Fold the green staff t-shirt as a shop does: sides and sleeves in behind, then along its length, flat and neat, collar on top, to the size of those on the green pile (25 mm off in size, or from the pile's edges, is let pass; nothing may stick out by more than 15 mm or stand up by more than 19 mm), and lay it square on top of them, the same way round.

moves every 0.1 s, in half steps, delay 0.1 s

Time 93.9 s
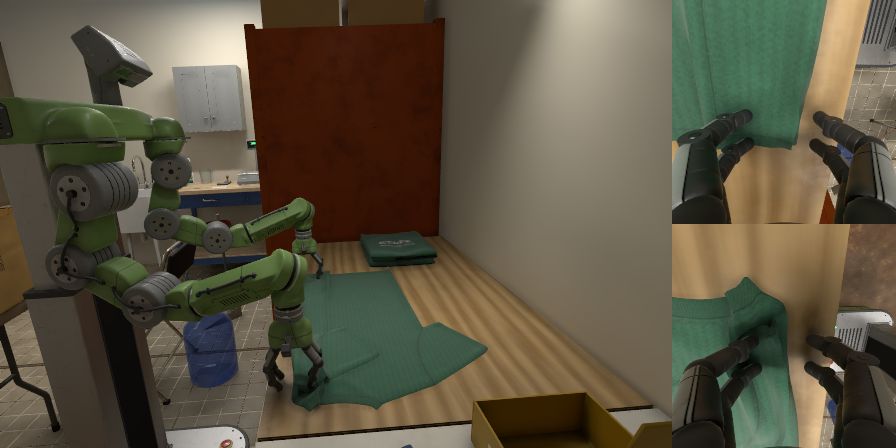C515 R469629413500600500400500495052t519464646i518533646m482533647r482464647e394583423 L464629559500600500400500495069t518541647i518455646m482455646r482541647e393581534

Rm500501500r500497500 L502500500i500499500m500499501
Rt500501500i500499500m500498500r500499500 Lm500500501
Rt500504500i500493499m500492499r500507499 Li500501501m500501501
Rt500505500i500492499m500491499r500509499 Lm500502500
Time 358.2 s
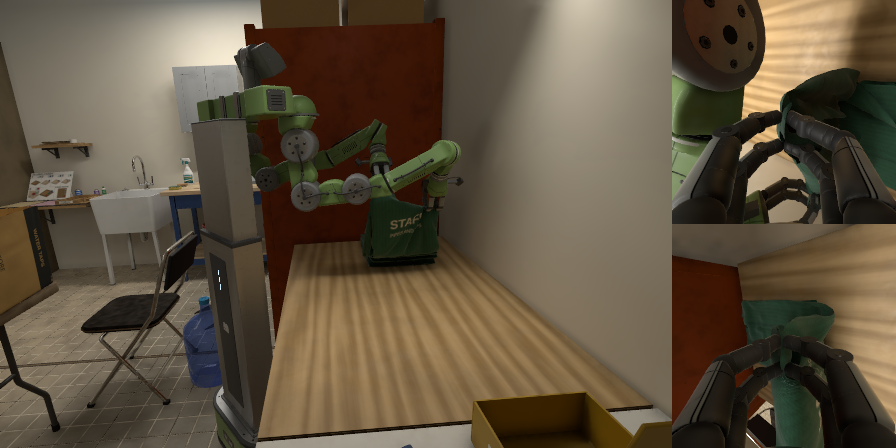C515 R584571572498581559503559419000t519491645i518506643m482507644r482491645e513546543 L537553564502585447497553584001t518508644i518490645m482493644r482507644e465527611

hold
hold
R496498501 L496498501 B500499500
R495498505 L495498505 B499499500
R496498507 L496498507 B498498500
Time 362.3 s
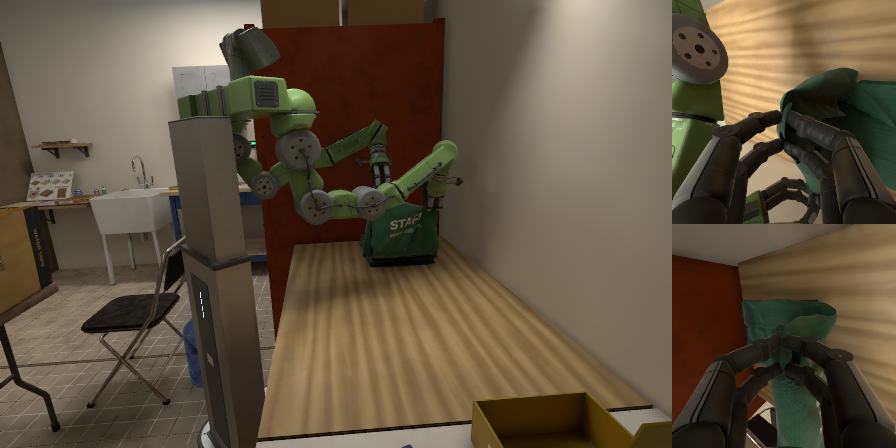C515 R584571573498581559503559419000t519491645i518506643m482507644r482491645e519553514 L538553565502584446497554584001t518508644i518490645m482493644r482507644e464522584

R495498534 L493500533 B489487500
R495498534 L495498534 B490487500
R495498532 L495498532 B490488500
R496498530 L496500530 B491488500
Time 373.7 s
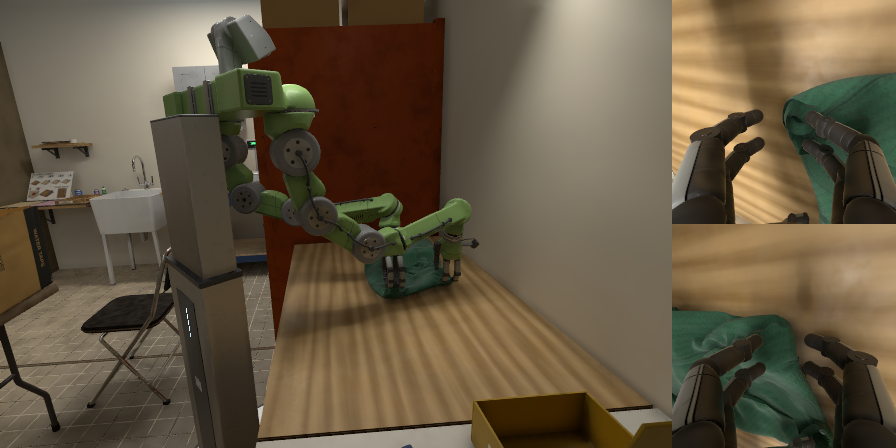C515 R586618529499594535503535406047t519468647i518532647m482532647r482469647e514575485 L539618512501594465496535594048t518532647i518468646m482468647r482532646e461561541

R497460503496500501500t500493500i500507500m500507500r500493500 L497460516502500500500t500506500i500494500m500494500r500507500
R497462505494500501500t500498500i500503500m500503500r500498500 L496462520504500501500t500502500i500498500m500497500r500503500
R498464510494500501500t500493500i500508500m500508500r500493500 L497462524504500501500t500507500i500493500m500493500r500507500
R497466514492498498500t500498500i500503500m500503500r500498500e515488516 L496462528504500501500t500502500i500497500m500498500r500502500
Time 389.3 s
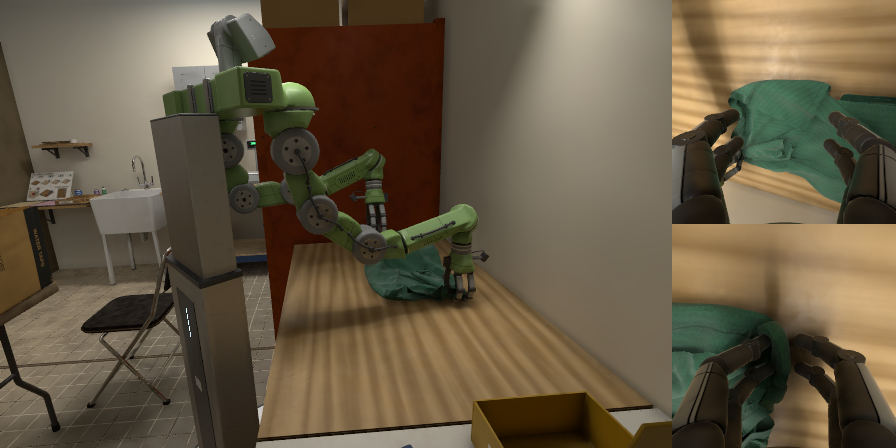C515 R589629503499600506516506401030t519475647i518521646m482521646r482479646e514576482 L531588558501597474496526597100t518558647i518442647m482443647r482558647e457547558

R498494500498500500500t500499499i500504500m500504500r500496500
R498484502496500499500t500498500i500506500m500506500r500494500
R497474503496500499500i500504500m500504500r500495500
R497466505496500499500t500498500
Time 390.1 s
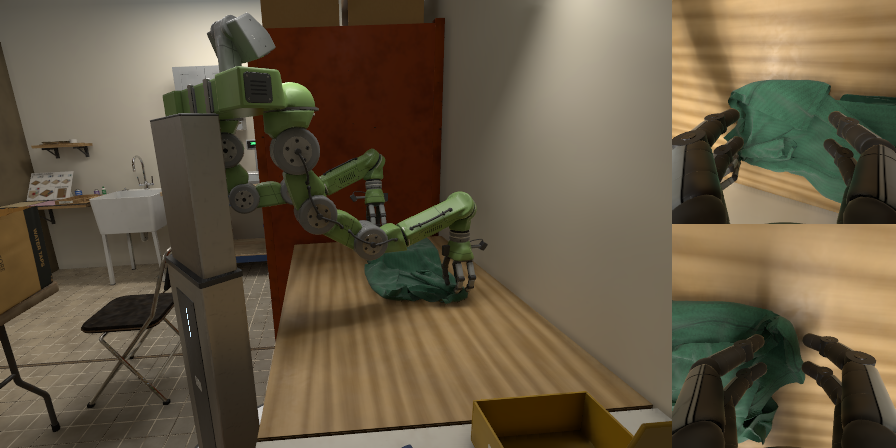C515 R589619505501600501516500401043t519470647i518529646m482529647r482471647e515573484 L531588558501597474496526597100t518558647i518442647m482443647r482558647e457547558

R495476523
R493478531
R491480541
R490484547
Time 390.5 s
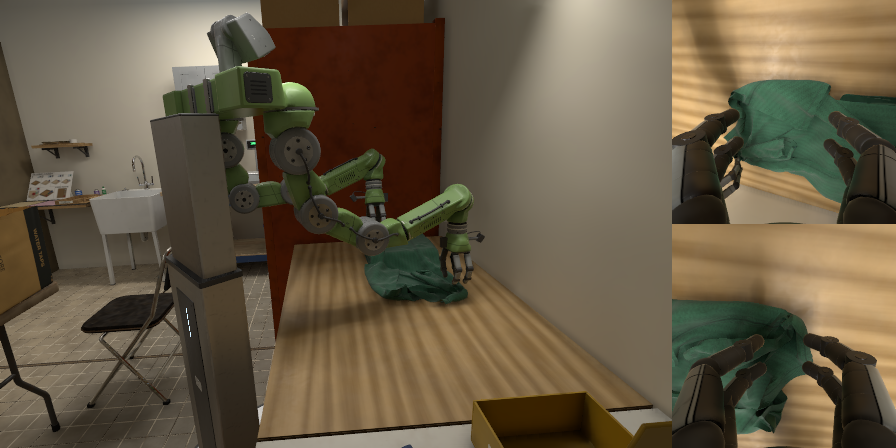C515 R588615512500600500516500401043t519470647i518530646m482530647r482470647e516571487 L531588558501597474496526597100t518558647i518442647m482443647r482558647e457547558

R490486547
R492488537
R495492525500500500500
R495496513
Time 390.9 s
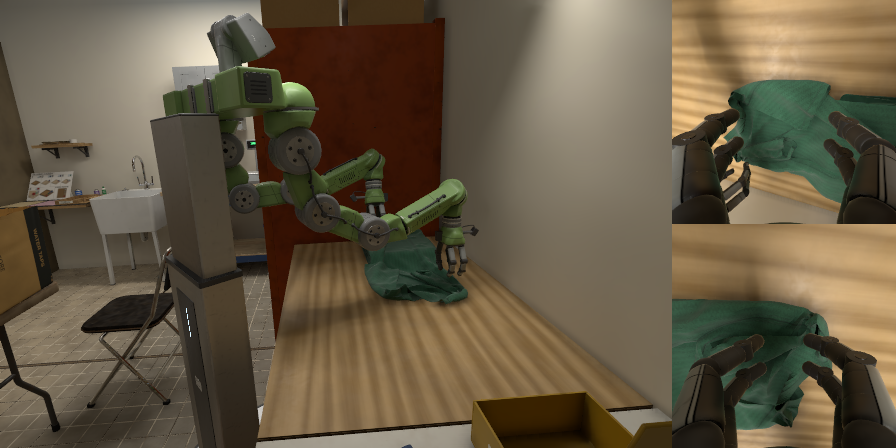C515 R587613520500600500516500401043t519470647i518530646m482530647r482470647e517569491 L531588558501597474496526597100t518558647i518442647m482443647r482558647e457547558

hold
hold
hold
R498502498t500501500i500499500m500499500r500501500
R498506498498500500500t500503500i500497500m500497500r500503500
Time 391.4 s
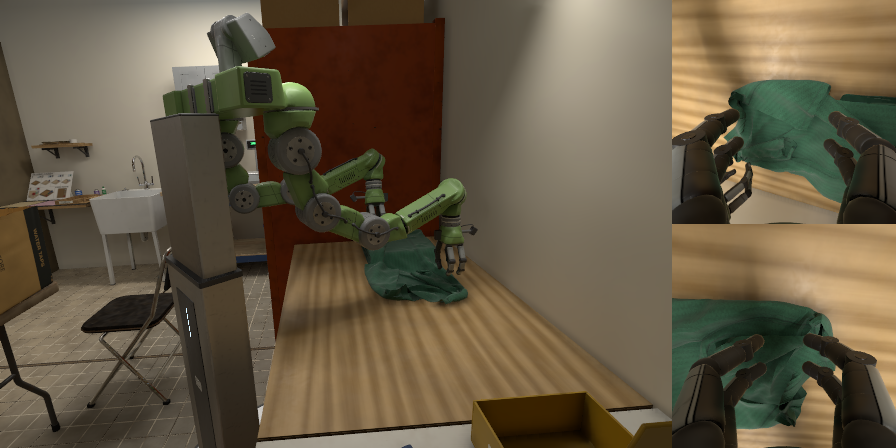C515 R587613520500600500516500401043t519471647i518529646m482529647r482471647e517569491 L531588558501597474496526597100t518558647i518442647m482443647r482558647e457547558

R501512496i500496499m500496499r500504499
R501518496496502499500t500509498i500487497m500487497r500513497
R501526494t500504500i500496500m500496500r500504500
R501528496496502499500t500504500i500497501m500497501r500503501
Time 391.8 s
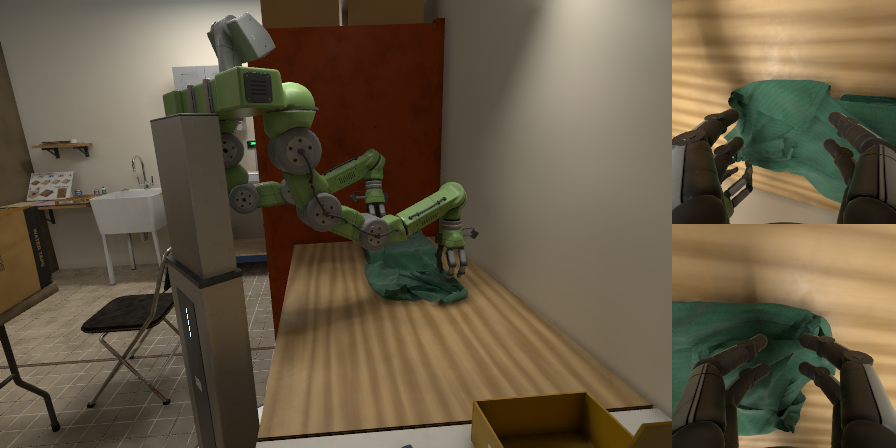C515 R588617519500600498515498401027t519478646i518521645m482521645r482479645e517570491 L531588558501597474496526597100t518558647i518442647m482443647r482558647e457547558

R501528494494504499500t500502501i500499502m500499502r500502502
R501524496t500504501i500497501m500497501
R498524498497502497500t500504500i500495500m500495500r500505500
R496524499t500505500i500495500m500495500r500505500
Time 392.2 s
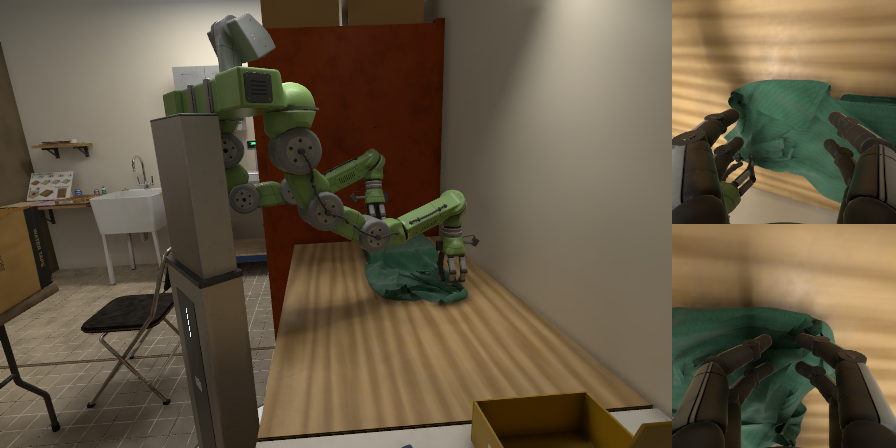C515 R588623518500600495513495401023t519481647i518520647m482520647r482481647e517571492 L531588558501597474496526597100t518558647i518442647m482443647r482558647e457547558

R496522499t500506498i500491497m500491497r500510497
R498520500t500502500i500498500m500498500r500502500
R498518500t500503499i500495498m500495498r500505498
R498514500t500504499i500494498m500494498r500505498
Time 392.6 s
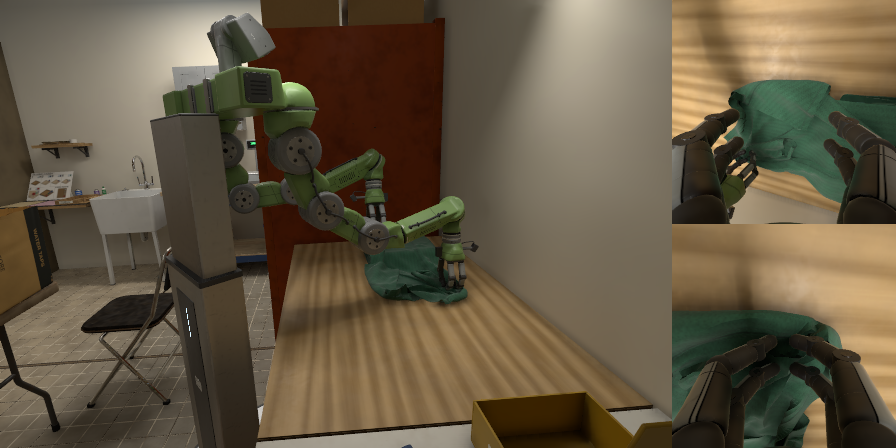C515 R588628518501600494513494401013t519485646i518514646m482514646r482486646e517573492 L531588558501597474496526597100t518558647i518442647m482443647r482558647e457547558

R498508500t500504499i500495498m500494498
R496504499i500497499m500497499r500503499
R497500497t500499501i500502501m500501501r500499501
R497500495502500500500t500496501i500506502m500506502r500494502
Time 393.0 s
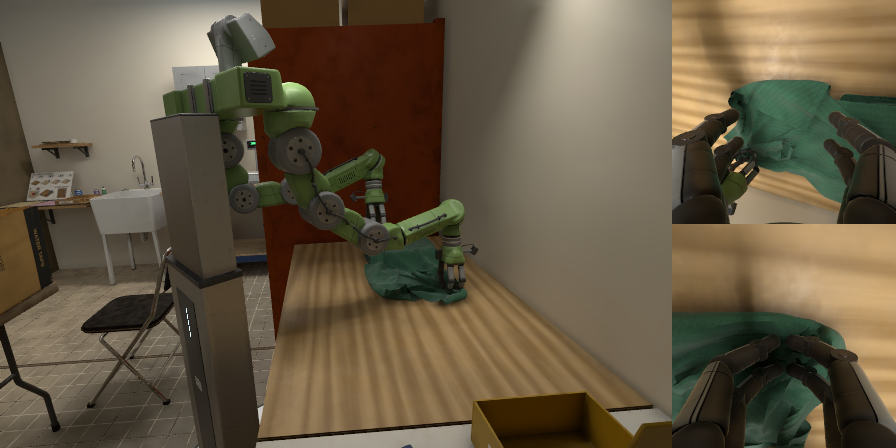C515 R588629518501600494513494401005t519488645i518510644m482510644r482491644e517573491 L531588558501597474496526597100t518558647i518442647m482443647r482558647e457547558

R499498494t500491501i500511502m500511502r500489502
R500500492502500500500t500495501i500506502m500507502r500492502
R497500493504500501500t500490501i500511502m500511502r500487502
R497500495t500494501i500507501m500504501r500490502
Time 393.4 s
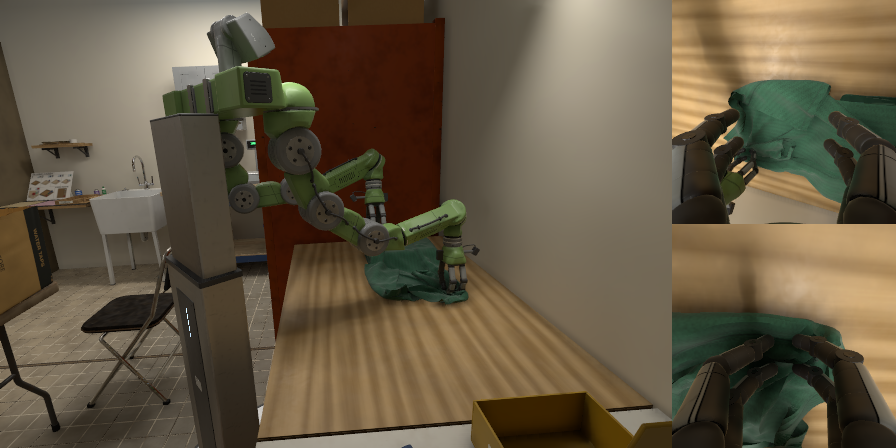C515 R589629517500600497513497401023t519480646i518519646m482520647r482482646e517573490 L531587558501597474496526597100t518558647i518442647m482443647r482558647e457547558

R497500493t500489500i500512500m500508500r500485501
R497502493502500500500t500494500i500507500m500503499r500489501
R497502493t500490500i500511500m500507500r500485501
R497502495i500509500r500487501
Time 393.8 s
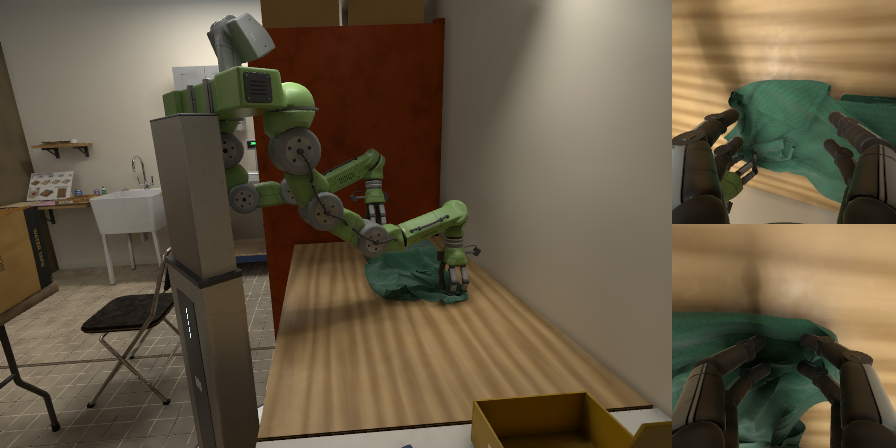C515 R589629515500600498513498401039t519472646i518527646m482524646r482474646e517574489 L531588558501597474496526597100t518558647i518442647m482443647r482558647e457547558

R497502495t500491500i500511500m500507500r500485501
R497502495502500500500t500492500i500510500m500506500r500486501
R497502495t500493500i500506500m500505500r500487501
R497502495t500493499i500505500m500506500r500486500
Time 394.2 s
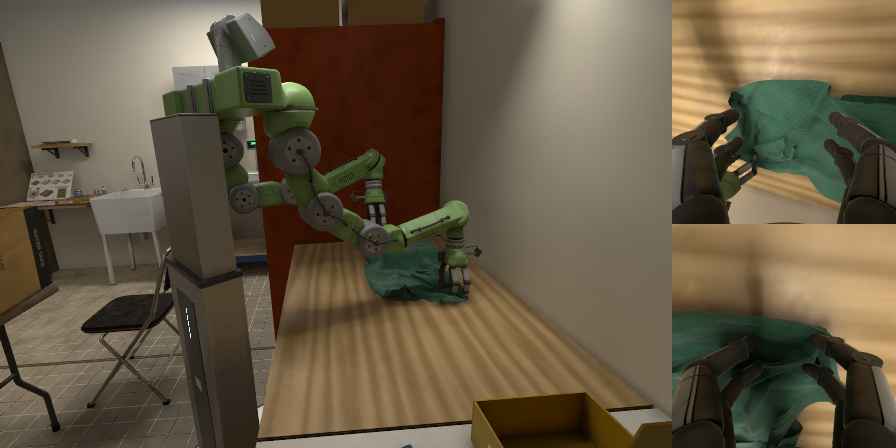C515 R589629514500600499513499401058t519462646i518537646m482531646r482464646e516574488 L531587558501597474496526597100t518558647i518442647m482443647r482558647e457547558

R497502493m500505500
R497502493t500498500i500506500m500506500r500488500
R497502495t500502501
R497502495500500500500t500501501i500503501m500498500
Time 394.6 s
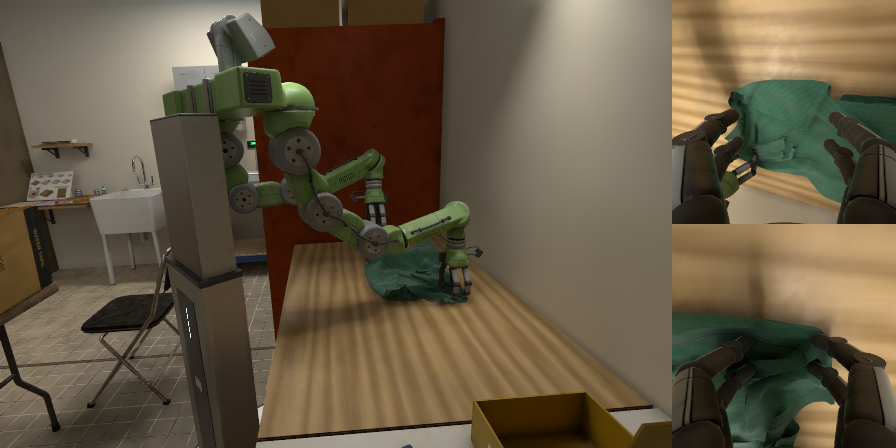C515 R589629513500600500513500401064t519458646i518539646m482537646r482456646e516574488 L531587558501597474496526597100t518558647i518442647m482443647r482558647e457547558

R497502493i500501501m500498501r500498501
R497502493t500498500i500502500m500503500r500500501
R497502493500500500500t500498500i500503500m500508500r500502501
R497502493t500498500i500504500
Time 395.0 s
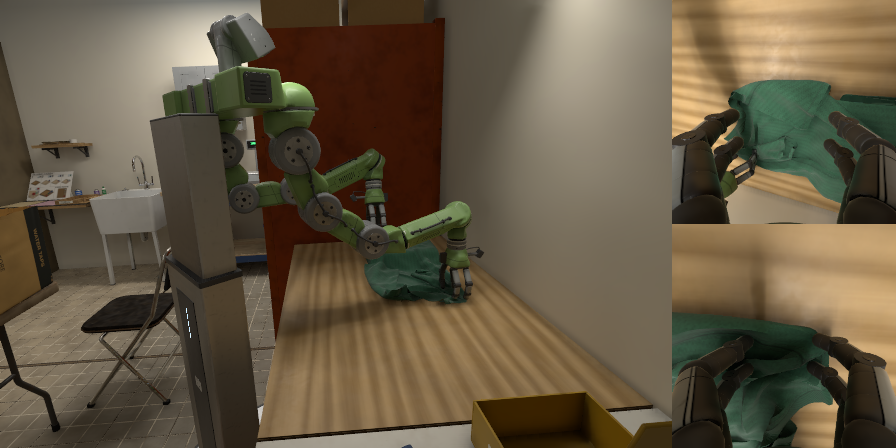C515 R589629512500600500513500401067t519458647i518541646m482538647r482454646e516574487 L531587558501597474496526597100t518558647i518442647m482443647r482558647e457547558

R497502493t500496500i500505500m500508500r500501500
R497502493t500497500i500503500m500506500r500502500
R497502493t500495500i500505500m500509500r500498500
R498502491500500498500t500498500i500503500r500500501
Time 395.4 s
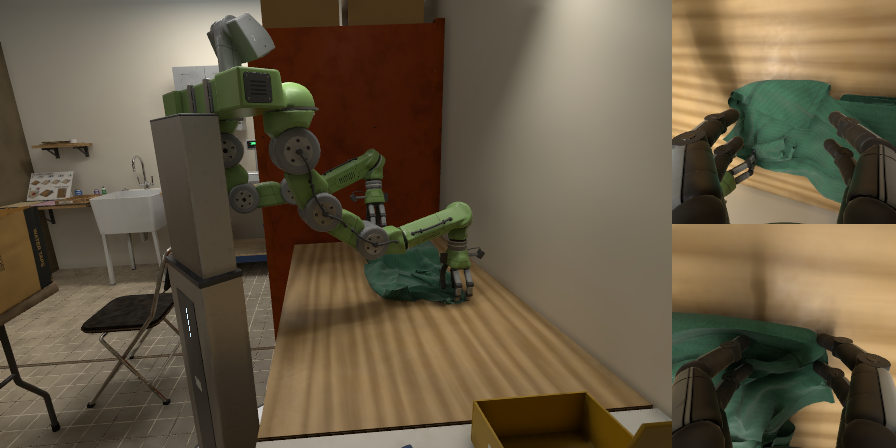C515 R589629511500600501513501401077t519453647i518546647m482547647r482452646e516574487 L531587558501597474496526597100t518558647i518442647m482443647r482558647e457547558

R496502491t500495500i500505500m500510500r500496501
R497502493t500498500i500503500m500503500r500498501
R497502493t500495500i500506500m500505500r500495500
R497502493t500497500i500503500m500501500r500497500
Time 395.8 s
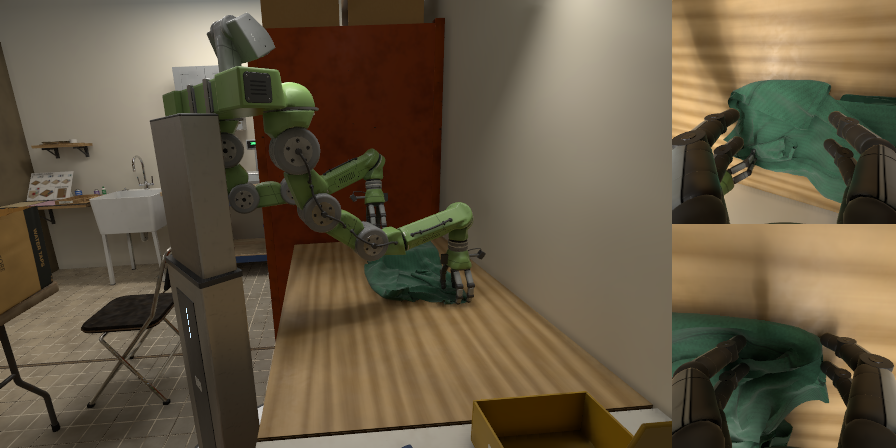C515 R590629509500600502513502401084t519450647i518550647m482552647r482448647e516575486 L531587558501597474496526597100t518558647i518442647m482443647r482558647e457547558

R497502493t500495500i500506500m500503500r500494500
R497502493t500498500i500502500m500501500r500498500
R497502493t500495500i500506500m500505500r500494500
R497502495m500504500r500495500
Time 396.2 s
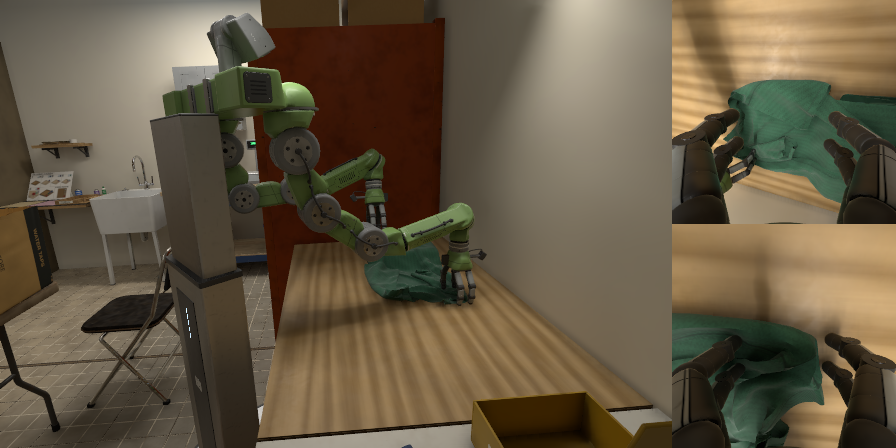C515 R590630508500600502513502401095t519444647i518555647m482556647r482442646e516575485 L531587558501597474496526597100t518558647i518442647m482443647r482558647e457547558

Rt500496500
Rt500499500
hold
Rr500499500
hold
Rr500500501
R496500499
R496494501r500501500
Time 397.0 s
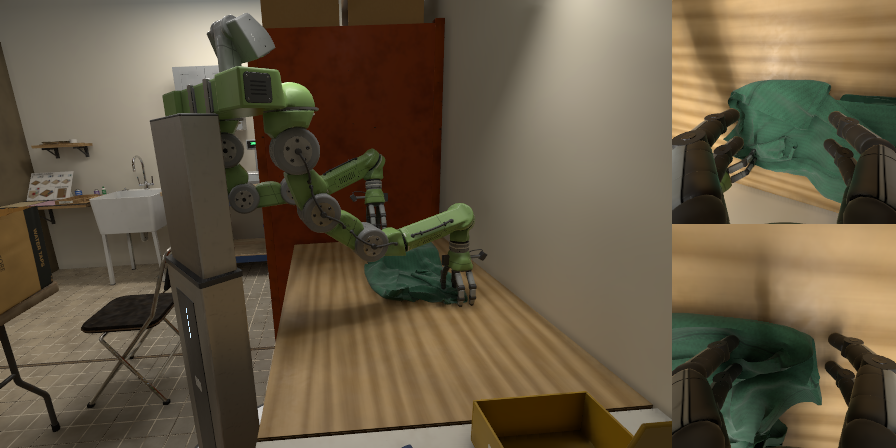C515 R590630508500600502513502401099t519442647i518558647m482558647r482440647e516575485 L531587558501597474496526597100t518558647i518442647m482443647r482558647e457547558

R496488501
R497474503
R497460505498498500500r500501500
R494450511498496500500
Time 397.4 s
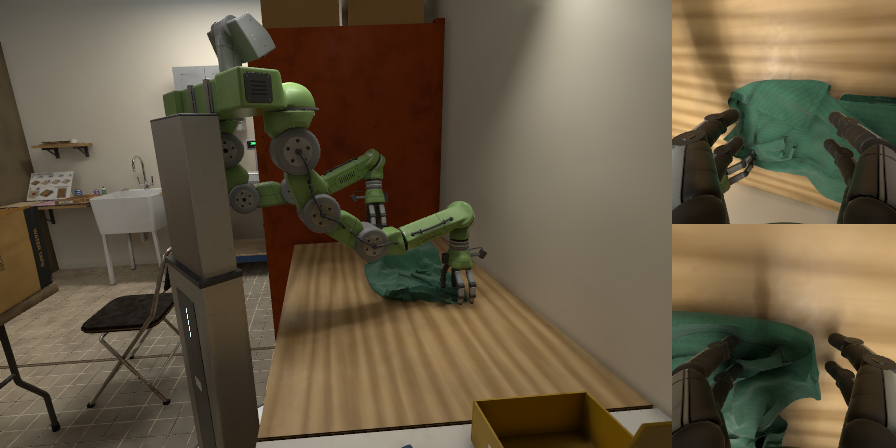C515 R590626508500600501513501401099t519442647i518558647m482558647r482441647e516574485 L531588558501597474496526597100t518558647i518442647m482443647r482558647e457547558

R493444515498496502500
R494440519500496502500
R495438523500496500500
R494440529500496500500
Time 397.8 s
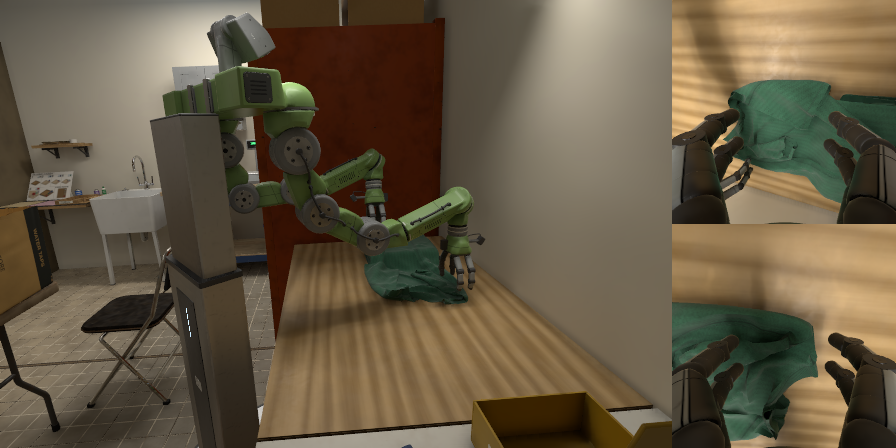C515 R589613512500600500516500401099t519442647i518558647m482558647r482442647e517569488 L531588558501597474496526597100t518558647i518442647m482443647r482558647e457547558

R492442535500494500500
R492444539
R490444545500496500500
R489446551500496502500
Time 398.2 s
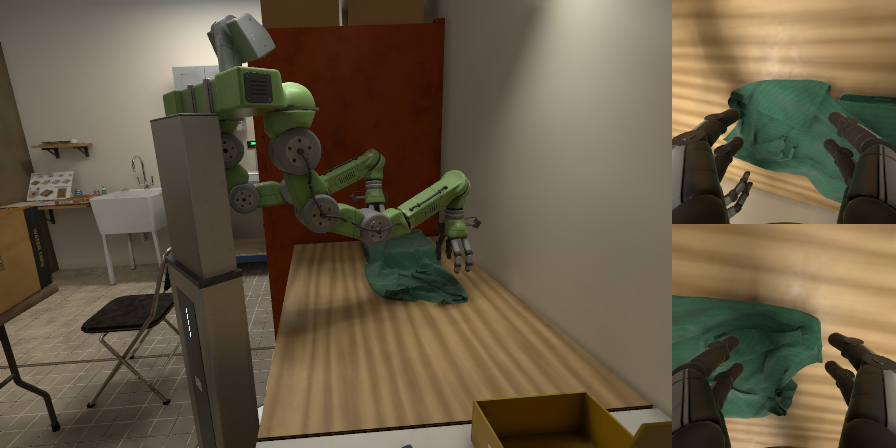C515 R588603519501600500519500402099t519442647i518558647m482558647r482442647e519563492 L531588558501597474496526597100t518558647i518442647m482443647r482558647e457547558

R490450555500494502500
R490452557
R489456559500496500500
R490462555500496500500
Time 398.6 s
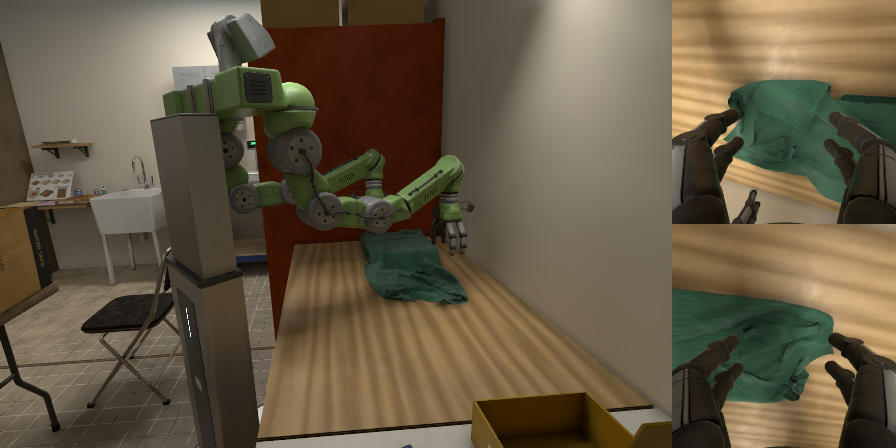C515 R587593530500600500522500402099t519442647i518558647m482558647r482442647e522555498 L531588558501597474496526597100t518558647i518442647m482443647r482558647e457547558

R492470547
R493480533500498498500
R494488519
R494492507
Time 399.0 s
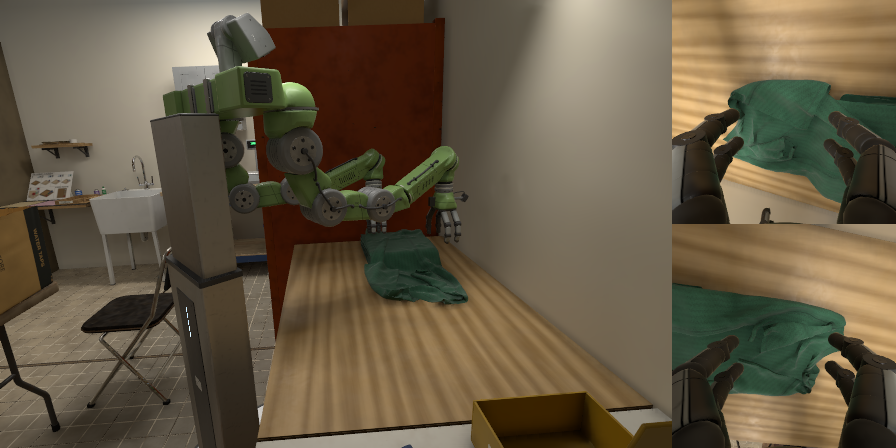C515 R586588540500600500524499403099t519442647i518558647m482558647r482442647e523551503 L531588558501597474496526597100t518558647i518442647m482443647r482558647e457547558

R496496501
hold
hold
B500500499
B501503493
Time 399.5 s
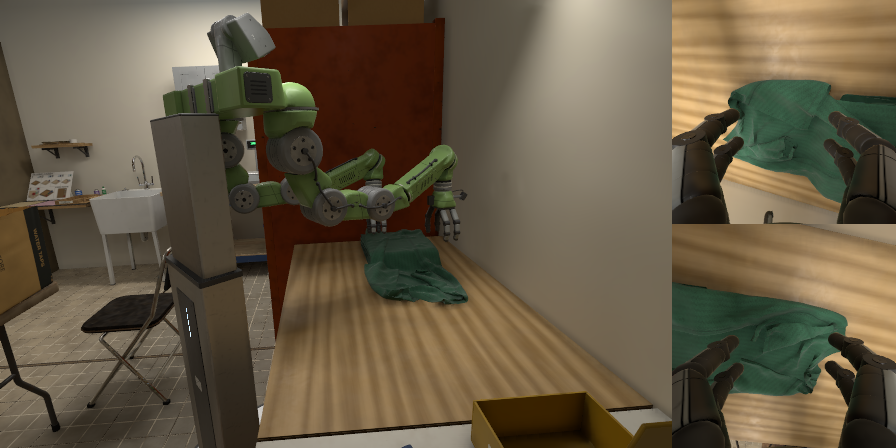C515 R586588540501600500524500403099t519442647i518558647m482558647r482442647e523551503 L531588558501597474496526597100t518558647i518442647m482443647r482558647e457547558

B503509482
B505516469
B508522456
B510527445
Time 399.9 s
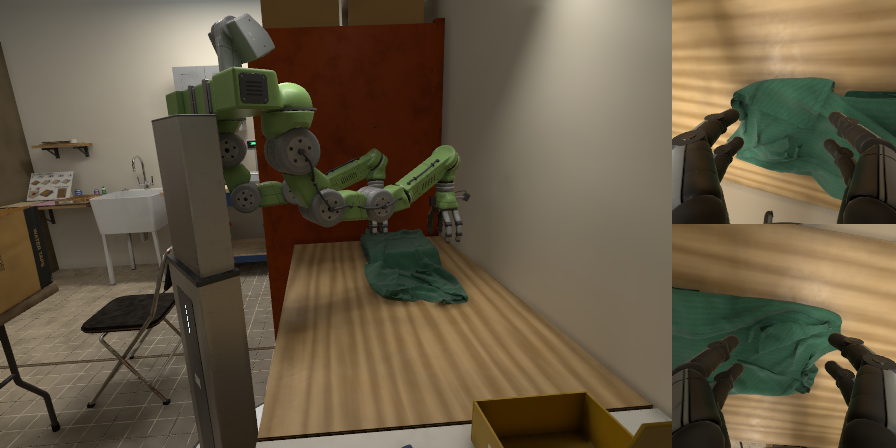C515 R587588533500600500518500402099t519442647i518558647m482558647r482442647e521551500 L533588555500597474502526597100t518558647i518442647m482443647r482558647e460547560

B512531435
B514534429
B515537423
B515538421
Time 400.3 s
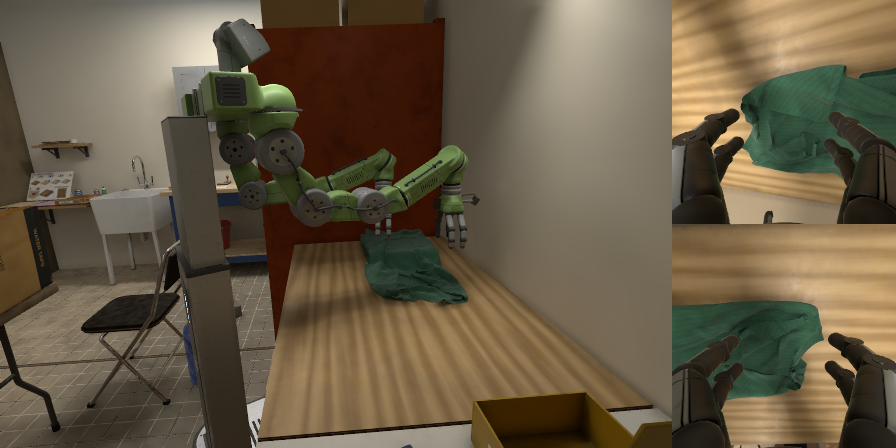C515 R586587515501600500499500400099t519442647i518558647m482558647r482442647e515551495 L538587547495597475521526594100t518558647i518442647m482443647r482558647e468547566

B515538421
B515536424
B514534428
B512531436
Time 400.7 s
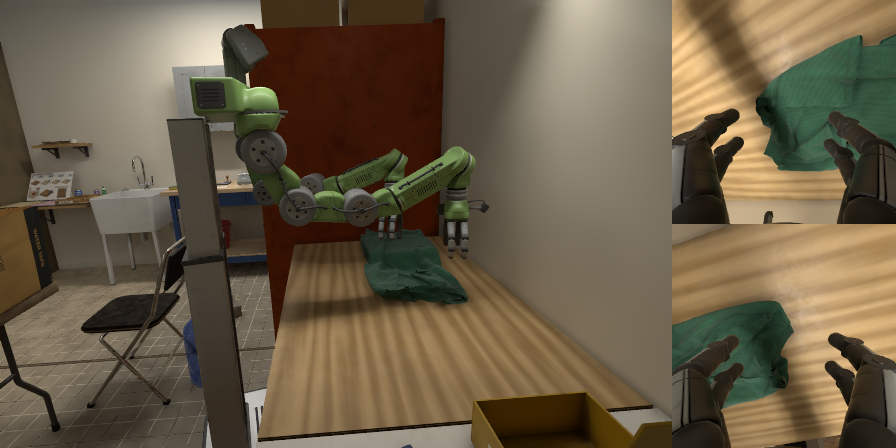C515 R582587494500600500476500403099t519442647i518558647m482558647r482442647e508551490 L542587535489597476541526587100t518558647i518442647m482443647r482558647e478547570

B510527444
B508522455
B506515468
B503509481
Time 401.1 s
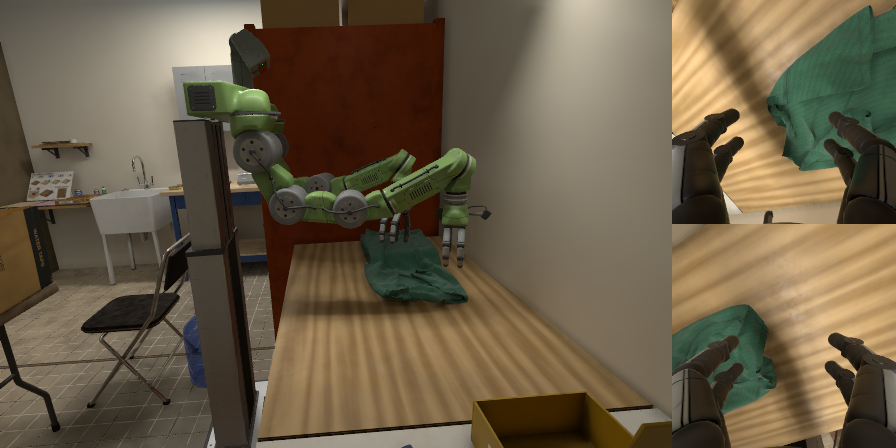C515 R576588481500600500462500408099t519442647i518558647m482558647r482442647e503551488 L543588528486597478554526580100t518558647i518442647m482443647r482558647e484547571

hold
hold
hold
R498498502
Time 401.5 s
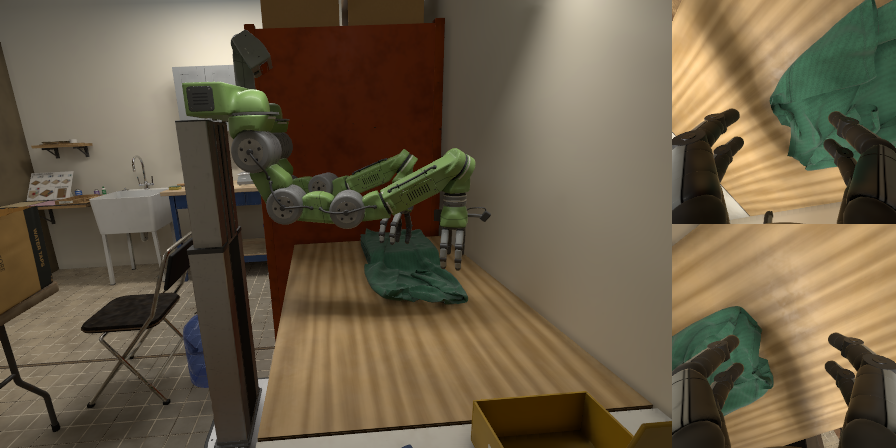C515 R575588478500600500460500408099t519442647i518558647m482558647r482442647e503551488 L543587526485597479556526579100t518558647i518442647m482443647r482558647e484547571

hold
hold
hold
hold
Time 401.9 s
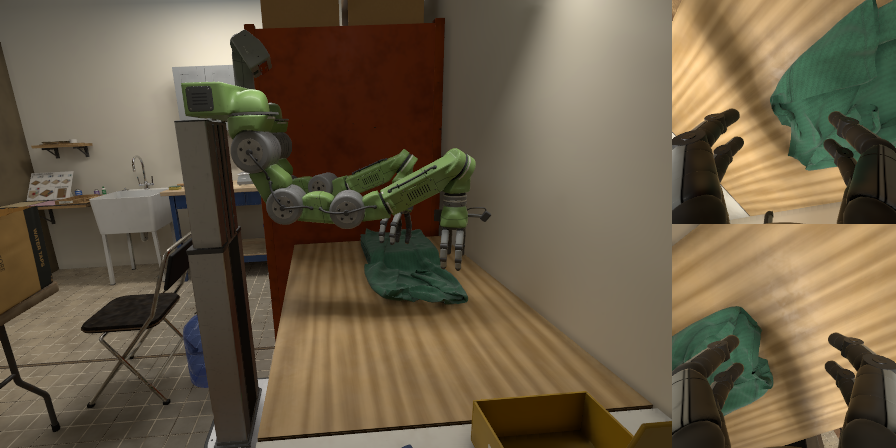C515 R575588479500600500460500408099t519442647i518558647m482558647r482442647e503551488 L543588526485597479556526579100t518558647i518442647m482443647r482558647e484547571

hold
L497498503500498500500
R497498503 L499500506500496500500t500499500i500501500r500499500
Rt500504501i500494501m500494501r500506501 L498500510500494500500
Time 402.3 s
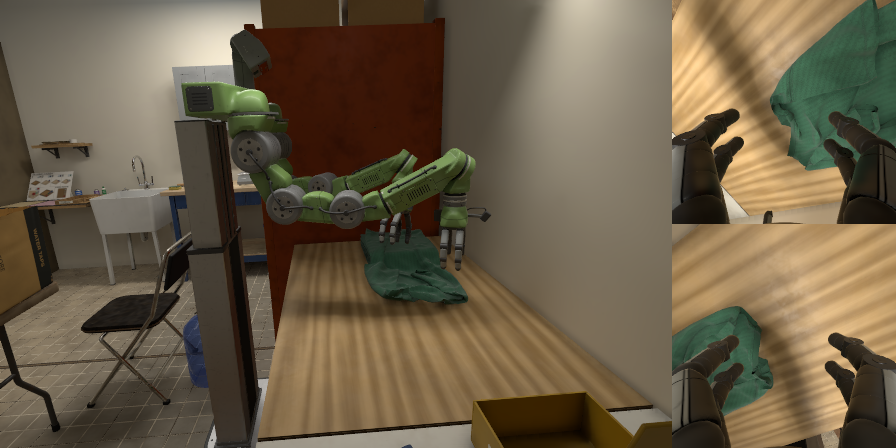C515 R575588479500600500460500408099t519442647i518558647m482558647r482442647e503551488 L543588526485597479555526580099t518557647i518442647m482443647r482558647e484547571

R499500506t500502500i500498500m500499500r500502500e502492502 L497500512502490500500t500498500i500502500m500501500r500498500e502504502
R498500508t500503500i500496500m500496500r500504500e500492502 L499500516502486498500t500496500i500504500m500504500r500496500
R498500508t500506500i500492500m500492500r500508500 L498502520502482498500t500492501i500510501m500510501r500490501
R498502508t500499500i500499500m500499500r500501500 L499504522504478499500t500498500i500502500m500502500r500498500
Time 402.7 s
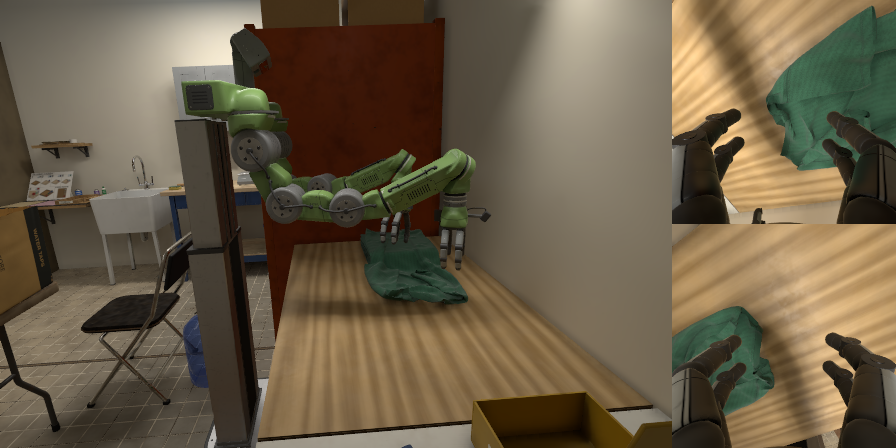C515 R576588480500600500460500408091t519446647i518553647m482553647r482446647e502550488 L543588529488597479547524585091t518553647i518446647m482446647r482554647e483549573

R500502510t500504500i500493500m500494500r500507500 L501504525504474501500t500496500i500508500m500507500r500492500
R500504510t500499500i500503500m500503500r500498500 L500506529504470501500t500503499i500500499m500499499r500501499
R500504510i500501499m500500499r500500499 L500510531506468499500t500499499i500502499m500502499r500498499
R499504512t500500499 L500508531506466499500i500502500m500502500r500497500
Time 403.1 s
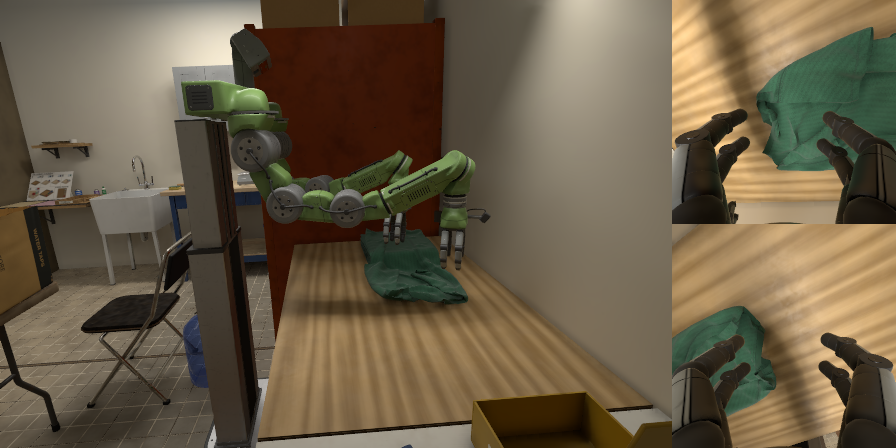C515 R576589481500600499460500408088t519447647i518551647m482552647r482449647e503551489 L544590535492598480528521594086t518552647i518450647m482450647r482550647e480550575

R499504512t500503500i500499500m500498500r500501500 L500510529506466499500t500493500i500511500m500511500r500488500
R499504512t500505500i500494500m500495500r500505500 L500512529506464499500t500498500i500502500m500502500r500498500
R499504512t500503500i500497500m500498500r500503500 L500514529506464499500t500496501i500504500m500504500r500496500
R499504512t500503500i500495500m500496500r500505500 L500512527506464499500t500489500i500513499m500513499r500487499
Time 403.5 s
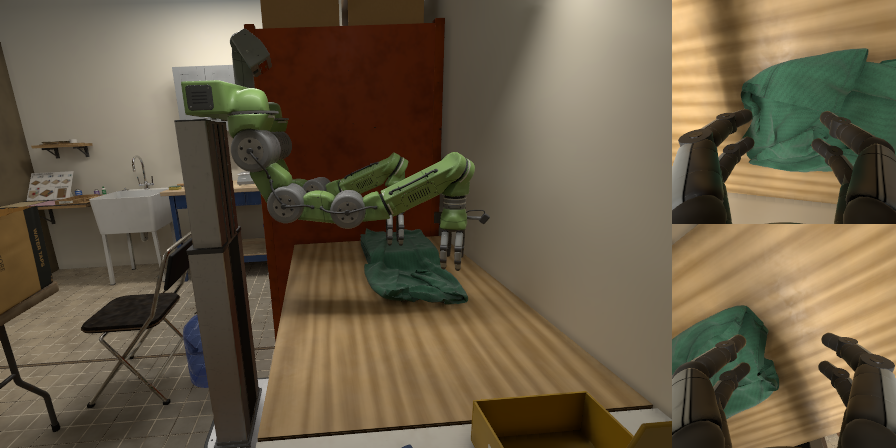C515 R577591484500600500460500408081t519451647i518548647m482548647r482452647e503552490 L545592541497599483503517599076t518548646i518455647m482455647r482544647e477552578

R499504512t500508500i500489500m500489500r500511500 L499512524506464499500t500497500i500503500m500503500r500498500
R499504512t500502500i500499500m500498500r500501500 L499514524506464499500t500497500
R499504512t500503500i500493500m500493500r500507500 L499514522506466499500t500499500i500497500m500498500r500503500
R499506512t500499500i500503500m500502500r500497500 L500516520506464499500t500497500
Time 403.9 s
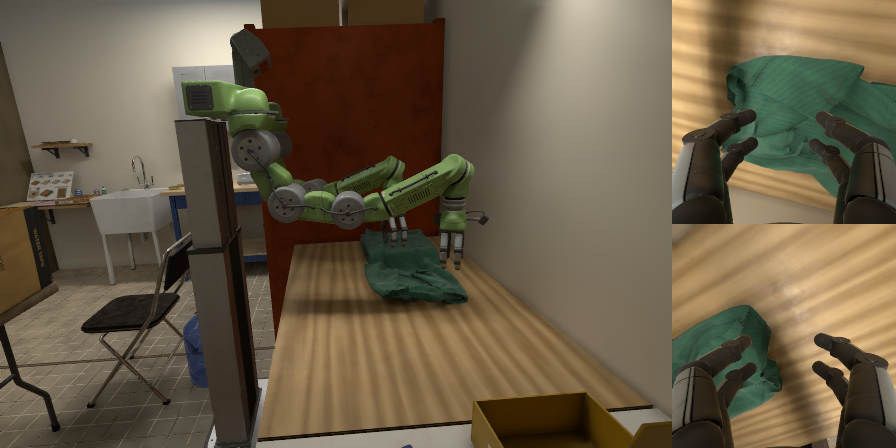C515 R577592486500600499460500408071t519455647i518542647m482542647r482458647e503553491 L545596546502599488475512596066t518542647i518460647m482460647r482540646e474554579

R499506512i500499500m500500499r500501500 L500516518506464499500t500498500i500503500m500503500r500497500
R499504512t500502500i500501500m500501500r500499500 L501516516506464501500t500499500i500502500m500502500r500498500
R502502511i500498500m500499500r500502500 L501516515504464501500t500494499i500509499m500509499r500491499
R502504511500498500500i500496500m500496500r500504500 L499518514504464501500t500498500i500502500m500502500r500498500
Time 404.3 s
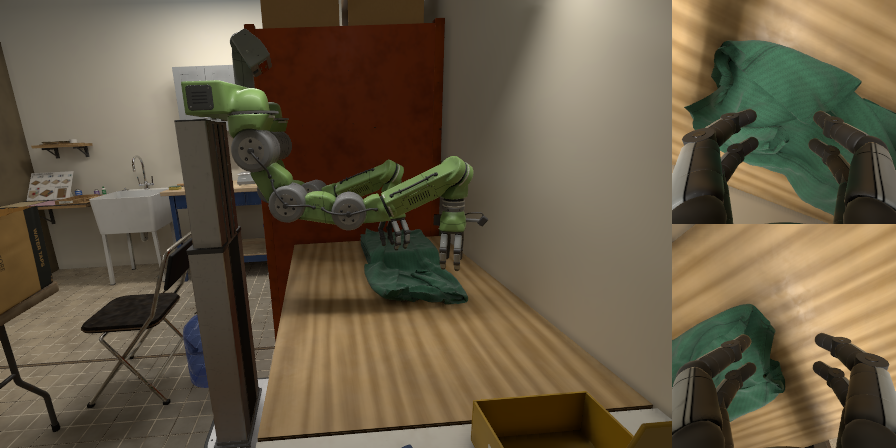C515 R578593488500600499460500408070t519457647i518543647m482543646r482457647e504553492 L546599549504600492453509588061t518539647i518463646m482463646r482537646e473555580

R499506512t500507499i500489499m500488499r500511499 L499520514503464503500t500495500i500505500m500505500r500495500
R499506514t500501500i500499500m500499500r500501500 L499520514503464503500t500496501i500503501m500503501r500497501
R499504512t500507499i500491499m500492499r500509499 L499522514502462502500t500495500i500505500m500505500r500495500
R500504510t500501500i500502500m500502500r500498500 L499522512502462502500t500495500i500505500m500505500r500496500
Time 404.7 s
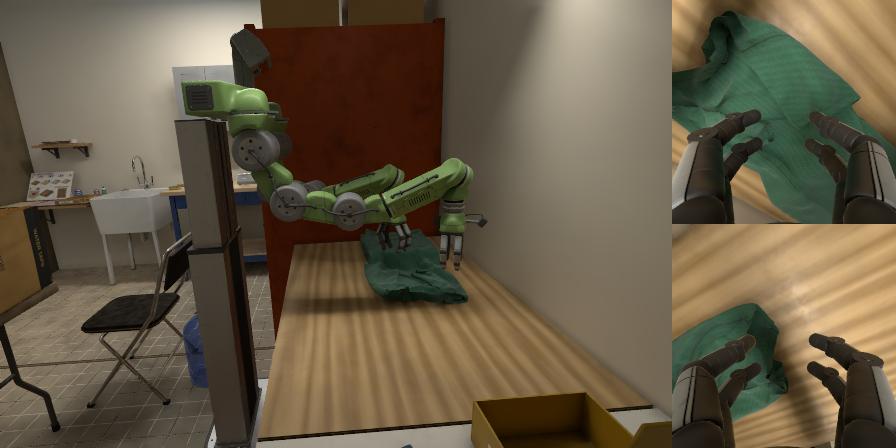C515 R578595491500600500461500408060t519461646i518537646m482537646r482463646e504554493 L546604552503600495431506572050t518533647i518468647m482468647r482532647e472555580

R500504510t500502500i500499500m500499500r500501500 L500524510502464502500t500496499i500505499m500505499r500495499
R499504512t500501501m500501501 L500524510503464503500t500488497i500516496m500516496r500484496
R499504512t500502500i500499500m500499500r500501500 L500524508503464503500t500496500i500504500m500504500r500496500
R500504510t500503500i500496500m500496500r500504500 L501522506502468502500t500497501i500502501m500502501r500498501
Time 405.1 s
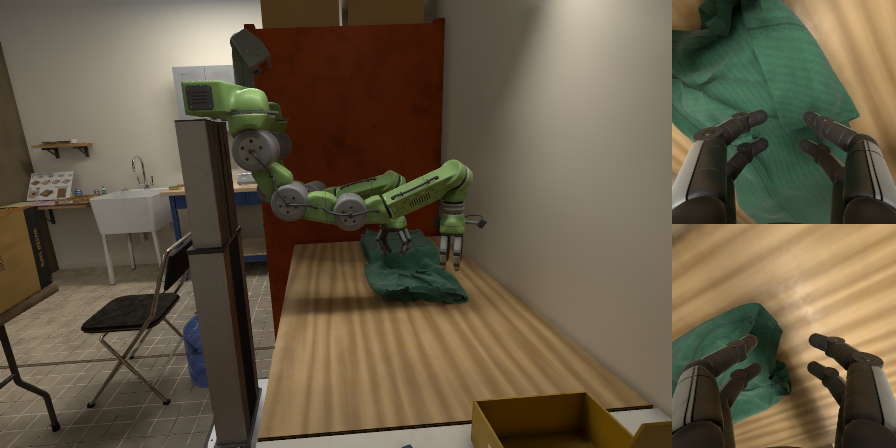C515 R579596493500600500461500408055t519464647i518535646m482536646r482465646e504555494 L547610554501600498413502549030t518525645i518478645m482478645r482522645e473556580

R500502508t500506499i500490499m500490499r500510499 L499522506502472502500t500499501i500502501m500502501r500498501
R498502508t500501500i500499500m500499500r500501500 L499518506502476500500t500491498i500513497m500513497r500487497
R498502508t500506499i500493499m500493499r500507499 L499514504502480500500t500497500i500501500m500501500r500499500
R497502505t500499501i500504501m500503501r500496501 L500512502500484500500t500497500i500503500m500503500r500498500
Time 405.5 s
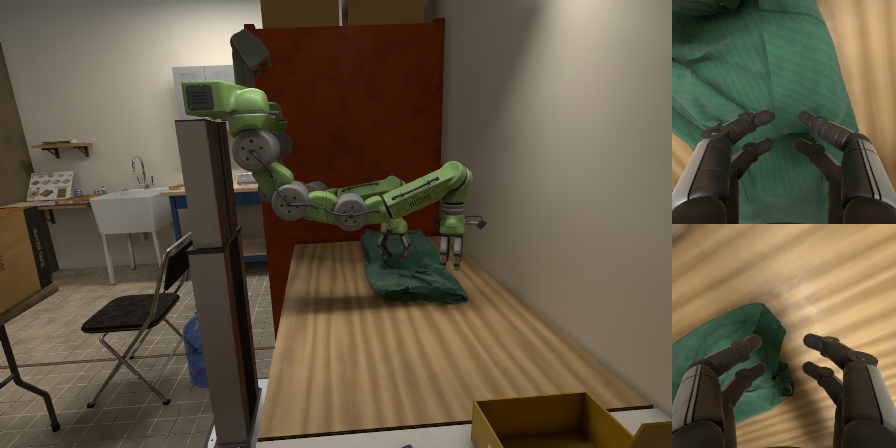C515 R579597494500600500461500408047t519467646i518531646m482531646r482470646e505555495 L547613555500600500406501535019t518520645i518484644m482484645r482516644e474556580

R497500503i500503501 L498508502500486500500t500503501i500493502m500493502r500506502
Rr500496501 L498506502i500496501m500496501
R498498502t500499500 L498504502500496500500
R498498502m500501500
